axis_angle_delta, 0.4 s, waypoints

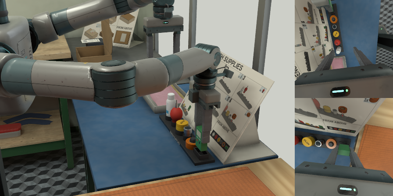R 702 -250 87, 0 0 -100, 21 -98 0, 43. L 603 -30 258, 0 0 -100, -98 -21 0, 80. Base. Camera 459 -1288 656, 6 92 -38, 100 -7 -2

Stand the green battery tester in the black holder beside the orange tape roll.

right position: 0.0 0.0 -0.8; gripper: 3.9
left position: 0.0 0.0 0.0
base: 0.0 0.0 0.0
